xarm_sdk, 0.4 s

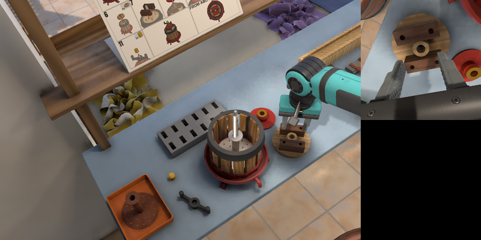R 554 148 100, 0 0 -100, 55 83 0, 50. Camera 77 583 989, 59 -11 -80, -35 -93 -13
arm.set_servo_cartesian([554.1, 148.2, 99.6, 179.9, -0.1, 146.6])
arm.set_gripper_position(388)

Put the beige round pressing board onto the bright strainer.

arm.set_servo_cartesian([553.7, 149.5, 88.0, 179.9, -0.1, 146.5])
